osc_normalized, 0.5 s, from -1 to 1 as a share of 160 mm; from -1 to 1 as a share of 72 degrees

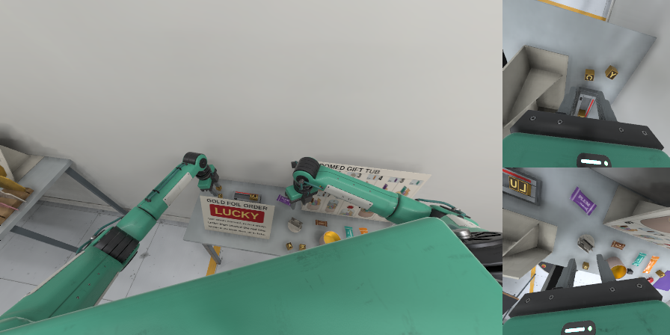R 415 -285 177, -8 -5 -100, 13 -99 4, 40. L 610 34 100, -9 -24 -97, 95 -32 -1, 40. Base. Camera 128 -19 874, 59 -14 -80, -24 -97 0

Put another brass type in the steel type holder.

[-0.561, -0.610, -0.004, 0.002, -0.033, -0.507, 0.26, 0.016, -0.036, -0.193, -0.006, 0.003, 0.044, 0.28, 0.000, 0.000, 0.000]
